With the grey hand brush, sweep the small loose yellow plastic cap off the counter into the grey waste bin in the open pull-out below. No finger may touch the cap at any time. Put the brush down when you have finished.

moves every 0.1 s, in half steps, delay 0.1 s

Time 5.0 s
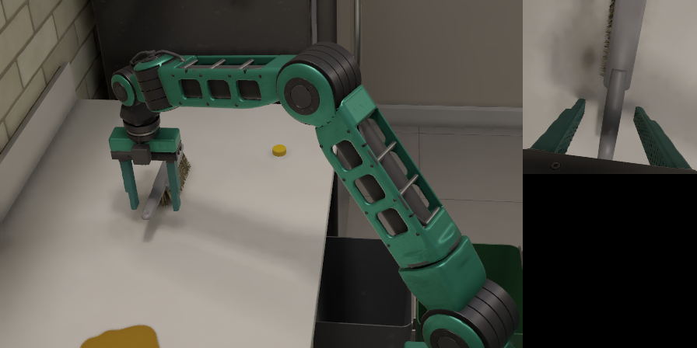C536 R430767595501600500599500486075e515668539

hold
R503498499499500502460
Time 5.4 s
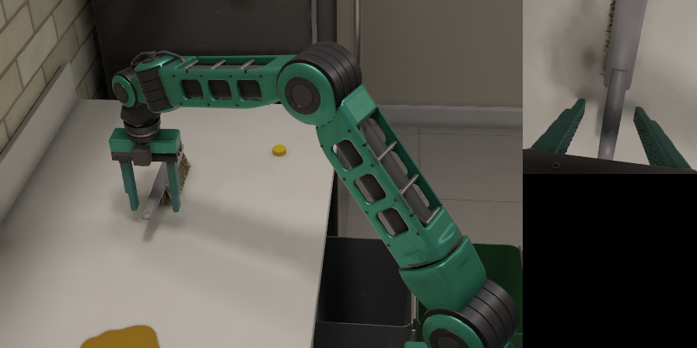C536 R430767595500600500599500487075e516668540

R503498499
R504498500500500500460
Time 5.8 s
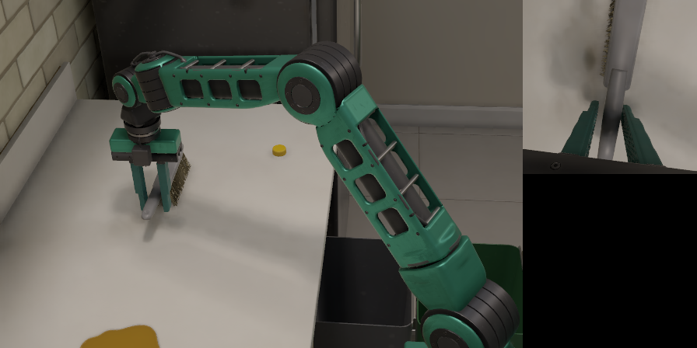C536 R430768595500600500599500487035e516668540

hold
hold
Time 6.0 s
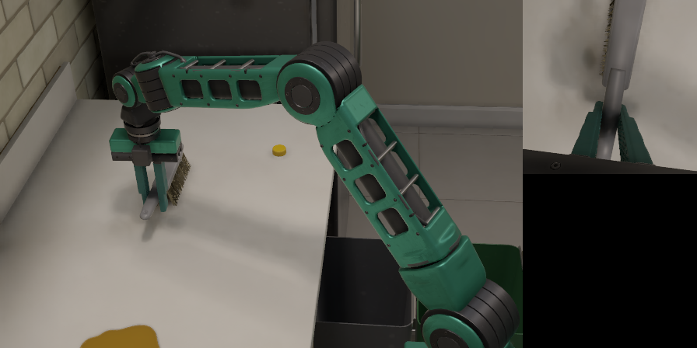C536 R430767595500600500599500487022e515668540

hold
hold
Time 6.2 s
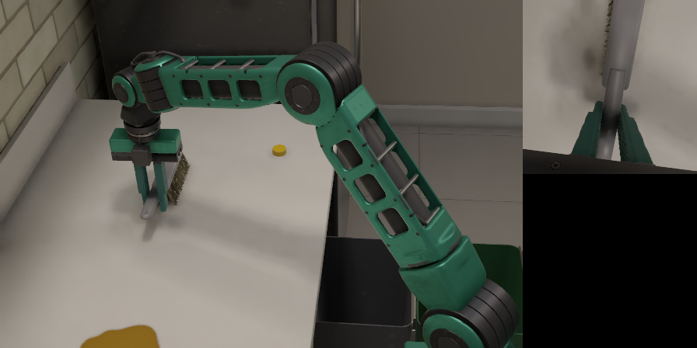C536 R430767595500600500599500487022e515668540

hold
R505490503
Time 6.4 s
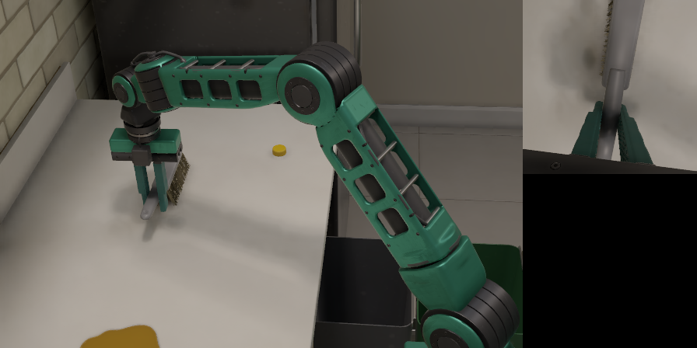C536 R430767595500600500599500486022e515668540

R510480506
R524466514
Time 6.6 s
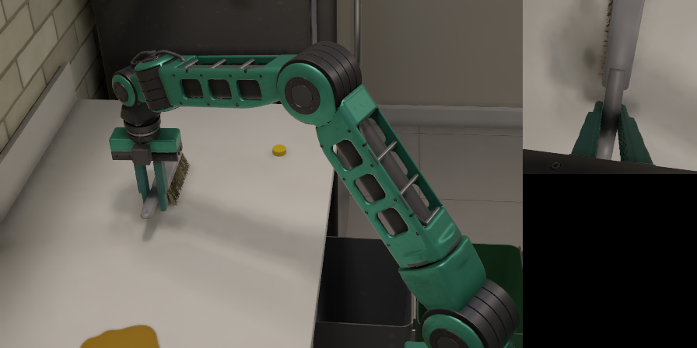C536 R430767595500600499599500487022e516668540

R540460524
R562464541
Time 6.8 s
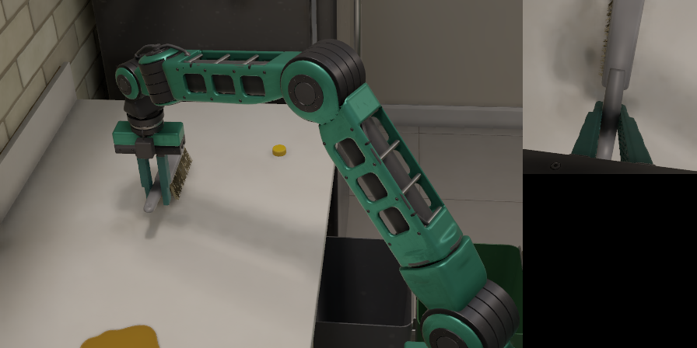C536 R433763597500600499599500487022e517667540

R577482550
R584492555503502499500
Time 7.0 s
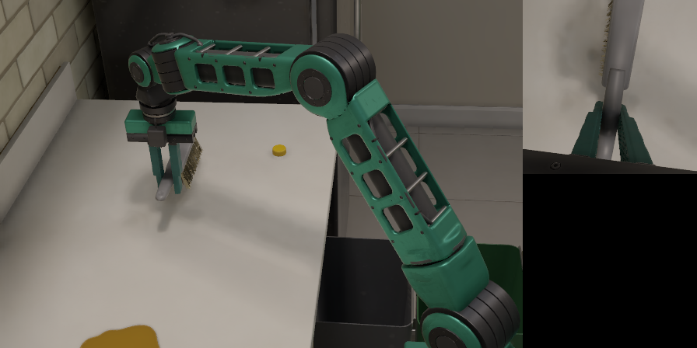C536 R440760601500600499599500487022e521665540

R586496556
R586496558
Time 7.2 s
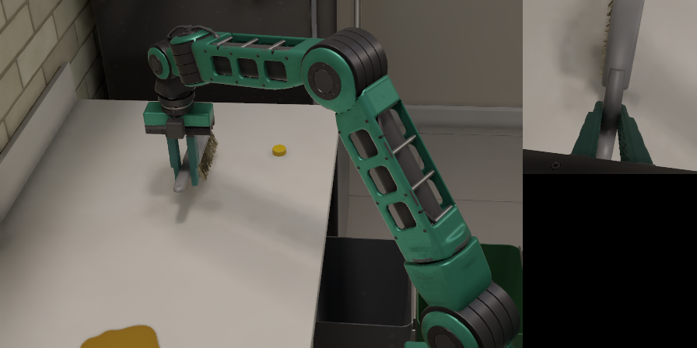C536 R448760607500600500599500486022e525663541

R586498556
R580502553
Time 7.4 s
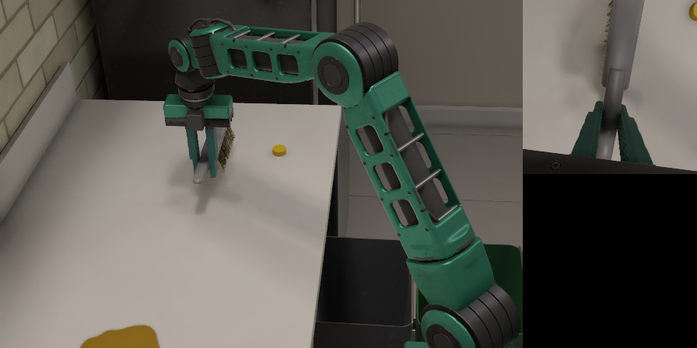C536 R457760613500600500599500486022e529662542

R577506550
R563516542
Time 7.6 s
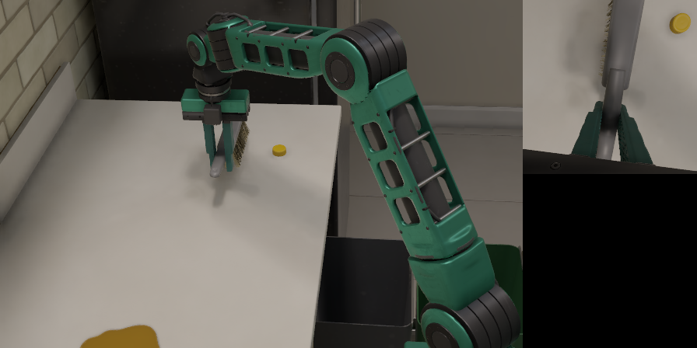C536 R465761619500600500599500486022e533661544

R545524529
R529526517503500499500
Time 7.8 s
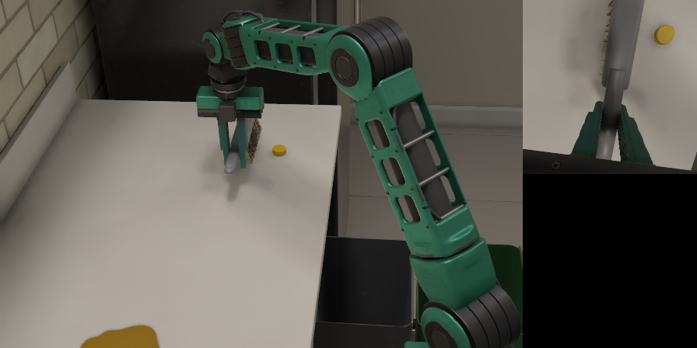C536 R471763623500600500599500486022e535661545

R517518510
hold
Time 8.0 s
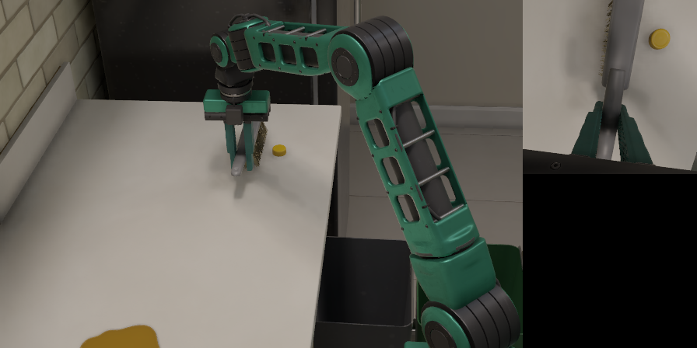C536 R474766625500600500599500486022e536661547

R504500500
hold
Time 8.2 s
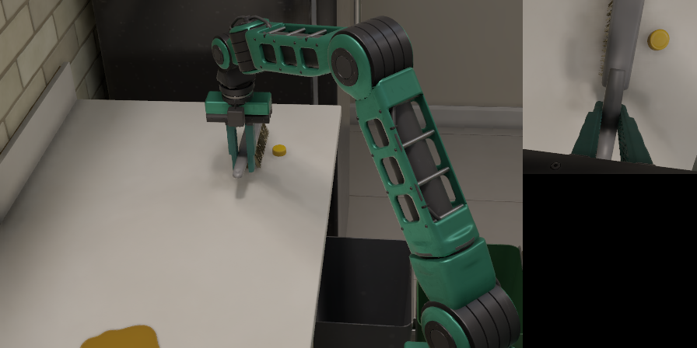C536 R474767625500600500599500486022e536661547

hold
R510496499
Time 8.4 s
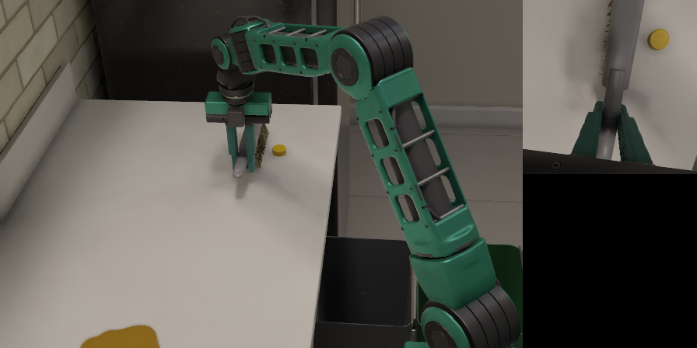C536 R474767625500600500599500486022e536661547

R523496497
R540496496
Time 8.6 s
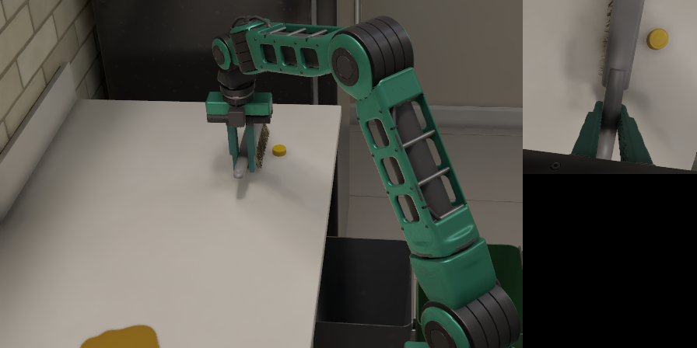C536 R475767625500600500599500486022e536661546

R552496494
R561498492
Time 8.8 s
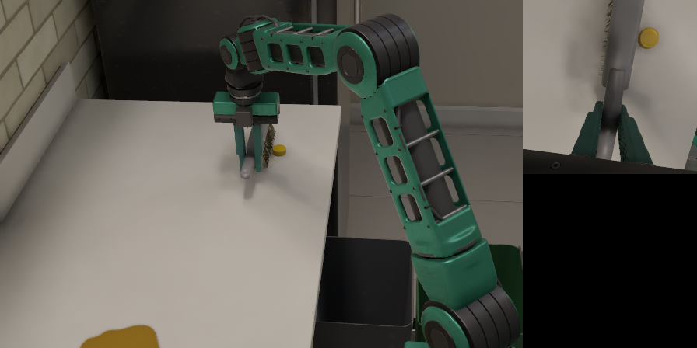C536 R480767624500600500599500486022e538660545

R563496491
R563496491
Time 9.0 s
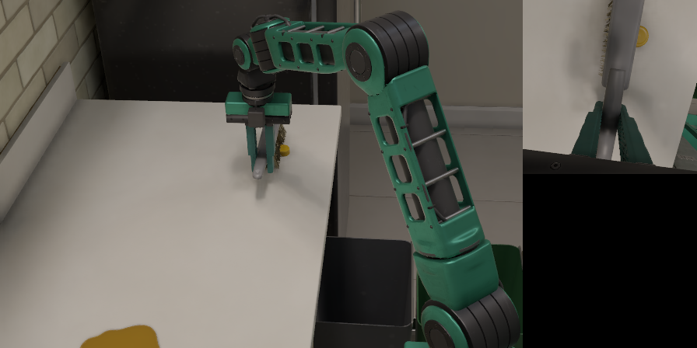C536 R486767623500600501599500486022e541658543

R564496489
R563498491
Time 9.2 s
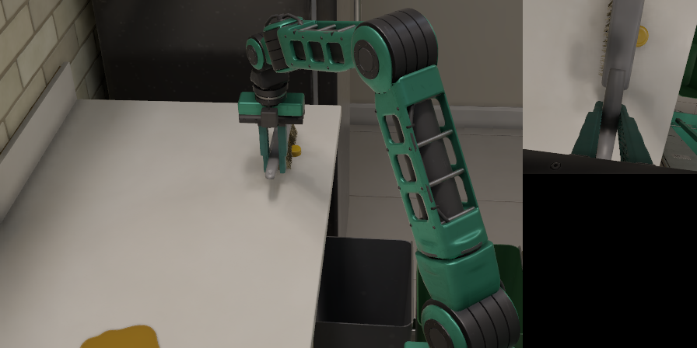C536 R492767622500600500599500486022e544656541

R563496491
R563496491
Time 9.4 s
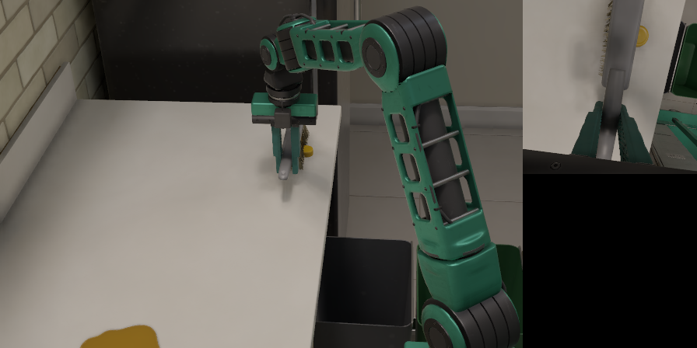C536 R499767621500600500599500486022e547654539

R565496492
R565498492
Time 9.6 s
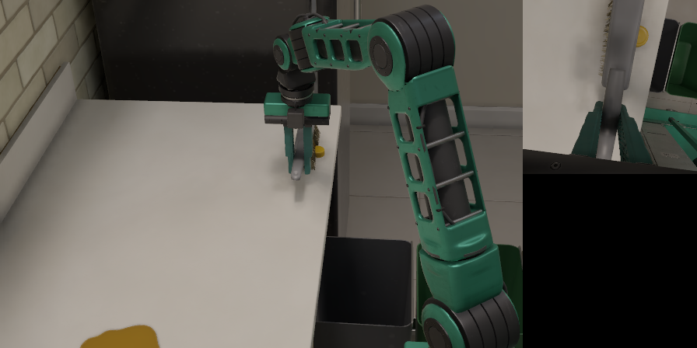C536 R505767620500600500599500486022e550653536

R563496491
R562496490
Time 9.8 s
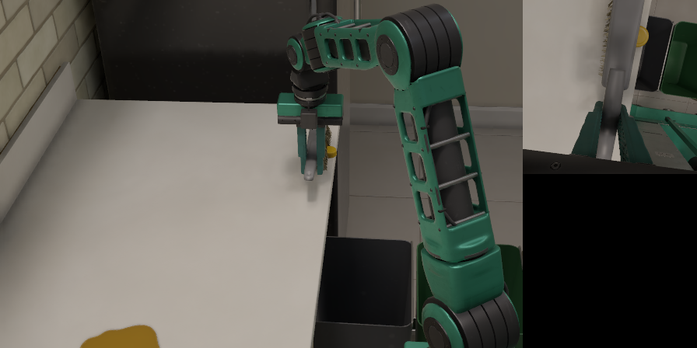C536 R512767619500600500599500486022e552652534

R559496491
R545498494
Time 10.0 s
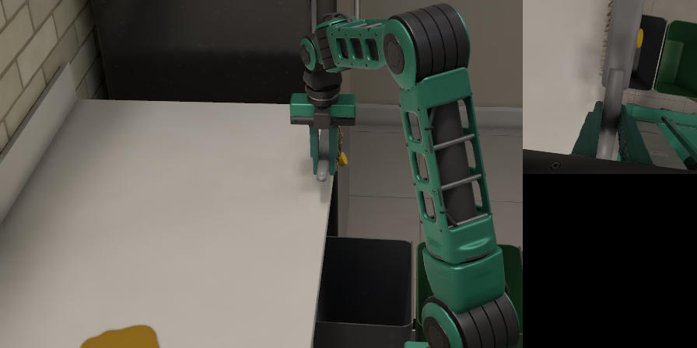C536 R518767618500600500599500486022e554651532

R530498497
R516496500
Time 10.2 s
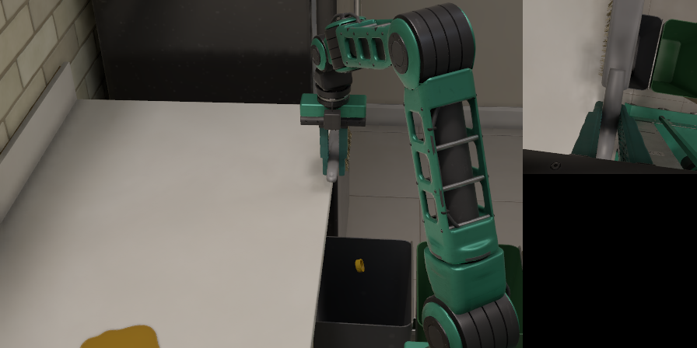C536 R522767618500600500599500486022e556650531

hold
R503498499
